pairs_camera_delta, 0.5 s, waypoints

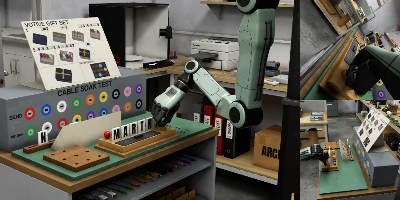R 46 104 1944, -29 87 40, -66 12 -74, 0, tips 22 49 128, 26 62 129, 9 53 78, -14 51 69. Base. Camera 627, 1 -97 -24

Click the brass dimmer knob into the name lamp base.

position x=+1 y=-1 z=+0 rotation rx=+0.4 ry=-0.1 rz=+0.2 grip=+1 thumb thumb_x=+3 thumb_y=+19 thumb_z=-12 index index_x=+4 index_y=-18 index_z=-12 middle middle_x=+0 middle_y=+2 middle_z=-3 ring ring_x=+0 ring_y=+0 ring_z=-1 | base forward=+0 left=+0 turn_left=+0.0
